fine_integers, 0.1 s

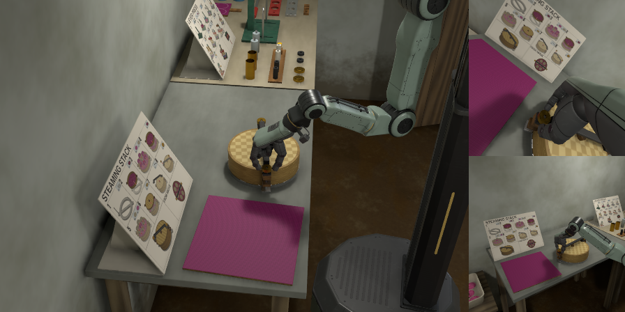R 463 235 103, 0 0 -100, 99 11 0, 19, tips 16 31 148, 21 82 150, 8 54 76, -14 51 68. Base. Camera 175 1644 1214, 22 -77 -60, -96 -27 0
46322,23490,10315,20993,23340,11,1865,1649,3051,14830,2074,8241,14982,817,5410,7605,-1366,5128,6803,0,0,0

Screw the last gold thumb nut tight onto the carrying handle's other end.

46298,23437,10238,17931,25766,9,2347,1858,2633,14843,2028,8471,14981,817,5347,8343,-1364,5006,7441,5,0,-2
